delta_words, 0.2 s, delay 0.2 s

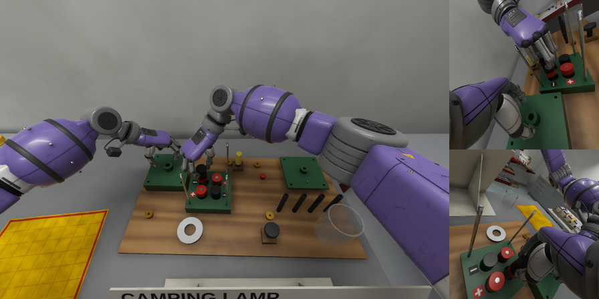R -72 435 322, 0 100 0, -83 0 -55, 25, tips 15 25 125, 25 63 126, 6 66 125, -10 43 56. L -200 459 381, 0 100 0, -86 0 -50, 50, tips 15 -14 124, 24 -79 125, 6 -79 125, -10 -40 66. Base. Head 0 47. Camera 1286, 0 73 68, 100 0 0

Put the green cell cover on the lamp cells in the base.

R down 11 tipaway 0 close 15t503519495i498489497m500492497r500499500 L right 0 open 1t500500500i500501500m500501500r500500500
